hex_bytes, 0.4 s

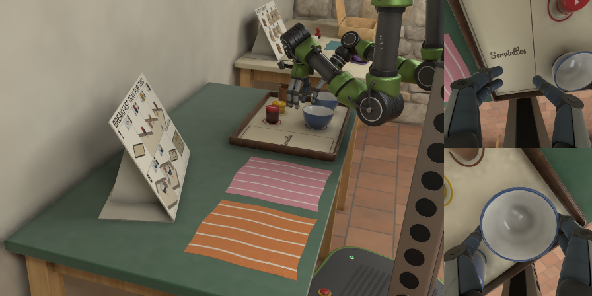R 434 632 1923, -9 98 15, 83 0 56, 106, tips 0 -62 146, 12 61 147, -12 60 147. L 281 550 1635, 0 100 0, 56 0 83, 49, tips 0 33 145, 12 -33 147, -12 -33 146. Base. Camera 696, 1 41 91, 100 -4 0

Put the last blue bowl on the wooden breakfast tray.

8008038078008008001878007467EC8008B27ED80089F7F38008008008008008009C4800800800800800800800800800800800800
